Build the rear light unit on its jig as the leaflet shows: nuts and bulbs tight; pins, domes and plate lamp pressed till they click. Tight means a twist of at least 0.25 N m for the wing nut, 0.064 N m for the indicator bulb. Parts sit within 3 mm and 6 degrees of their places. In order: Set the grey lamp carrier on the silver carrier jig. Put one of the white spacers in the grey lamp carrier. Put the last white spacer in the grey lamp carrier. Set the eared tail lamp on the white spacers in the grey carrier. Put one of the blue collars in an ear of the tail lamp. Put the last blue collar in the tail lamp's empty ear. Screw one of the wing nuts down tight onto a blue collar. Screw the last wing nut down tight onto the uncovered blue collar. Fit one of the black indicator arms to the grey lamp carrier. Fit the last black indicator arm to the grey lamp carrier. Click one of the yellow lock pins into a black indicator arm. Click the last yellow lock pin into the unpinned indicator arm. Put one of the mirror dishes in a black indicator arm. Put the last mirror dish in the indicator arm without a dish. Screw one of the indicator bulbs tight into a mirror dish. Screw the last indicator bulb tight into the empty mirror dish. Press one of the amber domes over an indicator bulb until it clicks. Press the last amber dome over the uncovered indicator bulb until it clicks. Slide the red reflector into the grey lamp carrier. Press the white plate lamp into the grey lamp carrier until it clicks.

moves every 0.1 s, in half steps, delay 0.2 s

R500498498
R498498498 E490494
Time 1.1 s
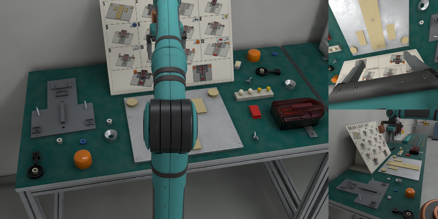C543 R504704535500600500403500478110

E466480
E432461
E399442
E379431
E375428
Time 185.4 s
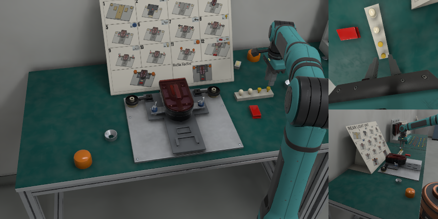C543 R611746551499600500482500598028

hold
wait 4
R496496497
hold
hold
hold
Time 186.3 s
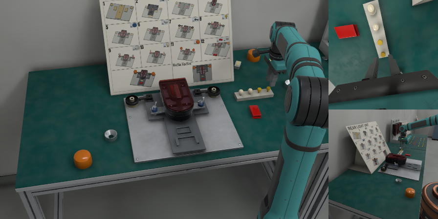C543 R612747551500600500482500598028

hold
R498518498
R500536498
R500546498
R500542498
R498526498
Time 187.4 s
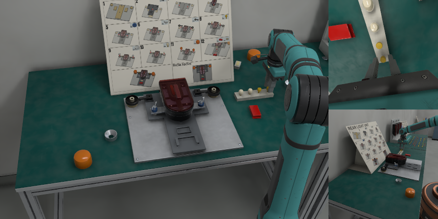C543 R612755551500600500482500598028

R500498498500502500500
hold
hold
R498498498500500500500
hold
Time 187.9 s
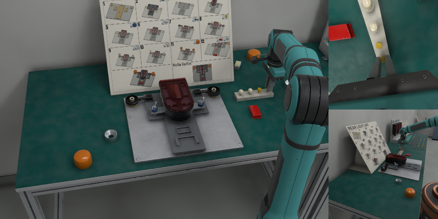C543 R612755551500600500483500598014

hold
R496476497
R492452497
R470426495
R445416492
R410426490
R384446488
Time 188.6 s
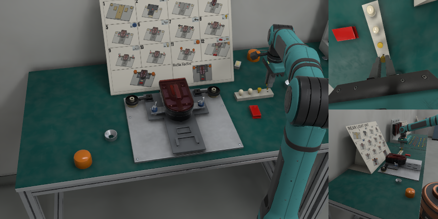C543 R610748550500600500483500598013

R366466487
R358480485
R356488485
R354492484
R354494484
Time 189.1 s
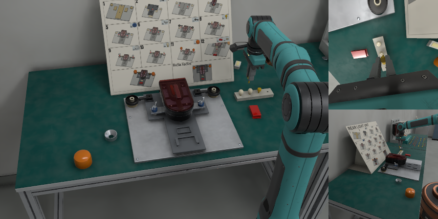C543 R587739548501600500483500598013

R354494484
R354498484
R356502485
R367514485
R382522487
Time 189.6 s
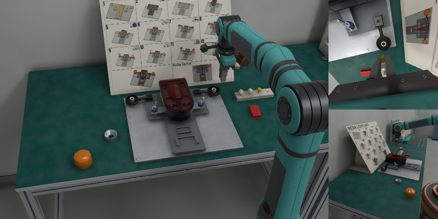C543 R558738546501600500483500598013

R408526490
R436526493
R465518494
hold
hold
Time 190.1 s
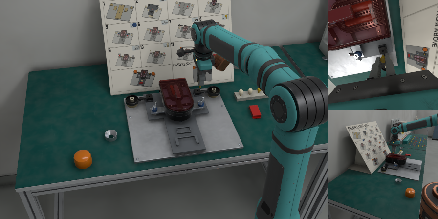C543 R538743544501600500483500598013

hold
hold
R500498500
hold
hold
R500498498
hold
R502498498
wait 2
R502506498
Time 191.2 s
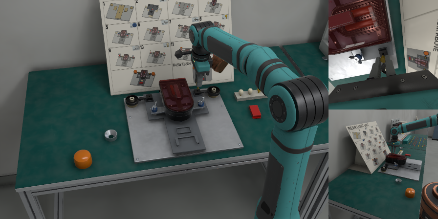C543 R537744544500600500483500598013

R500512498
R500520498
R500524498
R500530498
R500534498
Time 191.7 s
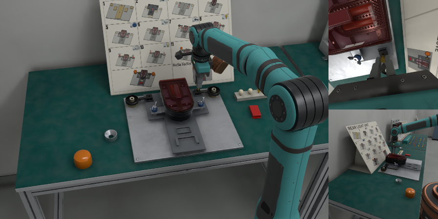C543 R537745544500600500483500598013

R500536498
R500534498
R500526498
R500518498
R502504498
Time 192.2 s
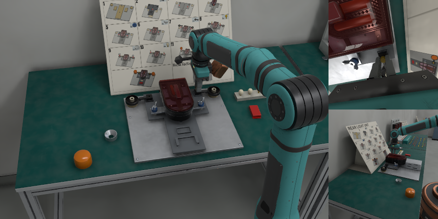C543 R537751544500600500483500598014

R502498498
R502494498
R502492498
hold
hold
R502494498
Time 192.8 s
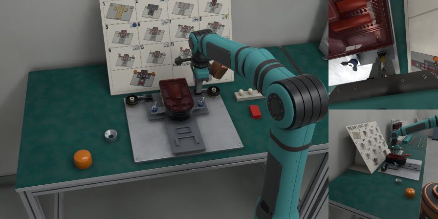C543 R537752544500600500483500598013

R502498498500500500515
hold
hold
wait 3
R504476499
R512454500500498500500
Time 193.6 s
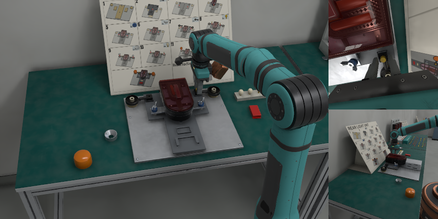C543 R537752544500600500483500598028

R535430500500492500500
R562424503500486500500
R597434506500480500500
R621454507500474500500
R636478508500472500500
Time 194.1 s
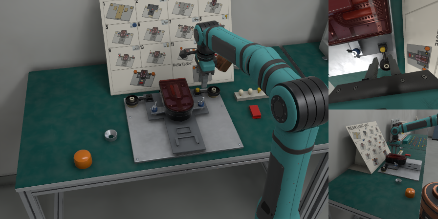C543 R543742544500600500478500598028

R643496509500470500500
R644508509501470498500
R646516509501470498500
R646522509501470498500
R643524510501470498500
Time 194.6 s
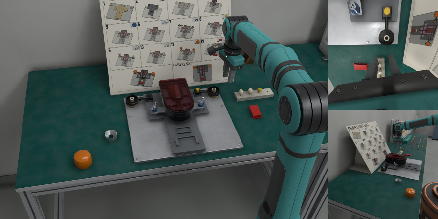C543 R569739547499600500460500591028

R633528508501472498500
R619528506501474498500
R592526503501480498500
R568524503501486498500
R539516501
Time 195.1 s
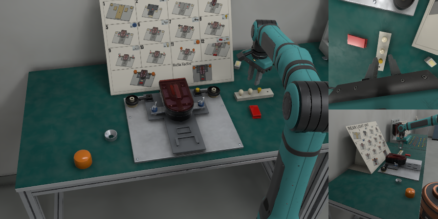C543 R596744548499600500443500582028

hold
hold
R501498498
hold
hold
hold
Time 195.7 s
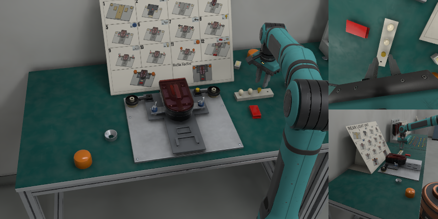C543 R602747549500600500439500579028

hold
hold
R498496499
hold
hold
R498498499
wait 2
R498518499
R497536498
R497546498
R500540497
R500526497
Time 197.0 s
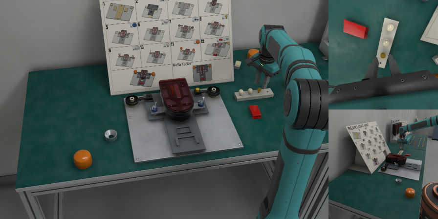C543 R602750549500600500439500579028

hold
hold
R500500497500500500472
hold
hold
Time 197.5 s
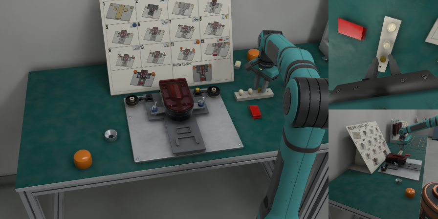C543 R602755549500600500439500579028

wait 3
R498474499
R492450497500498500500
R474422495500492500500
R448408493500486500500
R413414488500478500500
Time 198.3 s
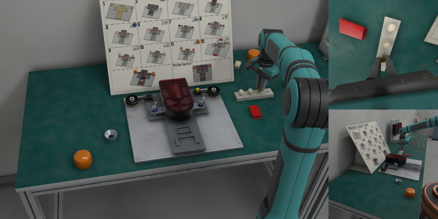C543 R602752549500600500439500579014

R386428484500472500500
R367450482500466500500
R357462480500464500500
R352470479500462503500
R351474479500460503500
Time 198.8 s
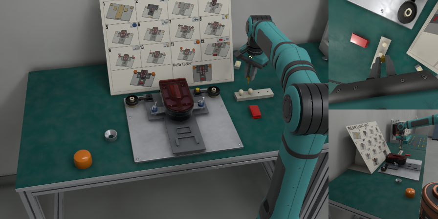C543 R586737547501600500428500570014

R351476479500460503500
R350476481500460503500
R349476481500462500500
R350476480500462500500
R350476479501462502500
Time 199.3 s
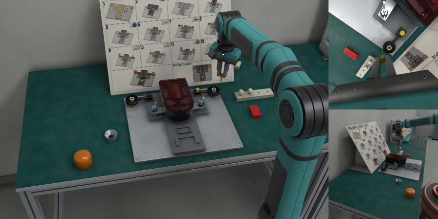C543 R557732544501600500412500548014

R351476480499462503500
R350476480499462503500
R350478481499462502500
R349484480500460502500
R352492480500460502500
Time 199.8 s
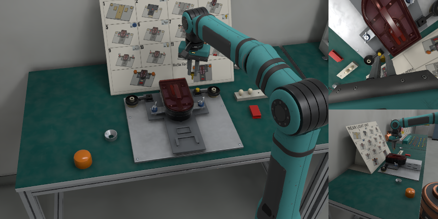C543 R527728540501600500403501524014

R358518481500462502500
R372542482498466502500
R398570487498474502500
R424584491500480502500
R450580493500488502500
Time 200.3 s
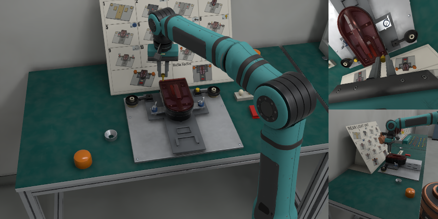C543 R499728536501600500400501498014

R468564495500492502500
R482538496
R492518497
R498506498
hold
